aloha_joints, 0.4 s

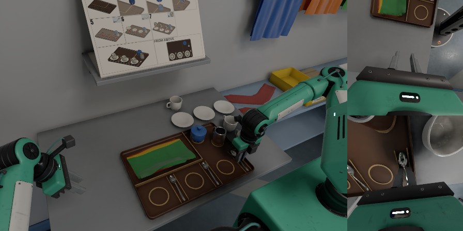R joints 106 39 -108 133 -86 76 -88, 393 -123 22, 0 0 -100, 0 -100 0, 13. L joints 71 90 -56 103 122 -96 -71, 444 487 156, 1 -49 -87, -100 0 -1, 30. Torso joints 477. Base. Camera 0 461 774, 65 -39 -65, -46 -88 8
[1.238, 1.579, -0.971, 1.803, 2.130, -1.675, -1.246, 0.27, 1.847, 0.674, -1.882, 2.322, -1.502, 1.321, -1.539, 0.12, 0.477, 0.000, 0.000, 0.000]

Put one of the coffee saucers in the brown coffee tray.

[1.238, 1.579, -0.971, 1.803, 2.130, -1.675, -1.246, 0.27, 1.888, 0.682, -1.837, 2.318, -1.428, 1.357, -1.558, 0.30, 0.478, 0.000, 0.000, 0.000]
